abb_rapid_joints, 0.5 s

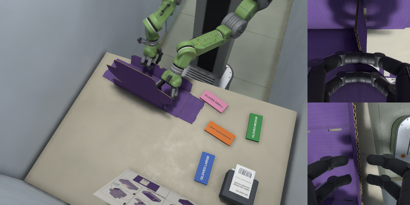R joints -12 -35 76 69 42 -125 -122, 452 -127 59, 17 0 -99, -98 5 -17, 26, tips 18 -22 130, 18 20 130, -18 20 130, -18 -20 131. L joints -20 -19 62 63 12 -73 -54, 616 36 89, 69 -12 -71, 11 99 -5, 0, tips 18 6 129, 18 -4 129, -18 -5 130, -18 5 131. Torso joints 693. Base. Camera 1049 354 1080, -35 -30 -88, -54 84 -7
T_ROB_R: MoveAbsJ [-12.1,-35.4,75.9,69.2,41.5,-124.6,-122.0], vmax, fine, tool0;
T_ROB_R: g_MoveTo 26.0;
T_ROB_R: Set_thumb [18.1,-22.3,129.7];
T_ROB_R: Set_index [18.4,19.7,129.8];
T_ROB_R: Set_middle [-18.4,19.6,130.1];
T_ROB_R: Set_ring [-18.4,-19.9,130.6];
T_ROB_L: MoveAbsJ [-20.0,-19.3,61.6,63.4,12.1,-73.1,-53.9], vmax, fine, tool0;
T_ROB_L: g_MoveTo 0.0;
T_ROB_L: Set_thumb [18.2,5.9,129.2];
T_ROB_L: Set_index [18.4,-3.5,129.4];
T_ROB_L: Set_middle [-18.4,-5.1,130.3];
T_ROB_L: Set_ring [-18.4,4.6,130.6];
Set_torso [692.9];
Set_base [0.0,0.0,0.0];

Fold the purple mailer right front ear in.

T_ROB_R: MoveAbsJ [-0.7,-34.6,87.0,57.4,60.5,-142.9,-85.6], vmax, fine, tool0;
T_ROB_R: g_MoveTo 47.7;
T_ROB_R: Set_thumb [18.2,-32.2,131.2];
T_ROB_R: Set_index [18.4,31.8,130.7];
T_ROB_R: Set_middle [-18.4,31.2,130.6];
T_ROB_R: Set_ring [-18.4,-31.3,130.5];
T_ROB_L: MoveAbsJ [-19.9,-18.4,59.4,63.3,11.8,-72.0,-54.3], vmax, fine, tool0;
T_ROB_L: Set_thumb [18.3,-8.8,118.9];
T_ROB_L: Set_index [18.4,18.9,112.1];
T_ROB_L: Set_middle [-18.4,19.1,111.0];
T_ROB_L: Set_ring [-18.4,-19.7,111.2];
Set_base [0.1,0.1,0.0];
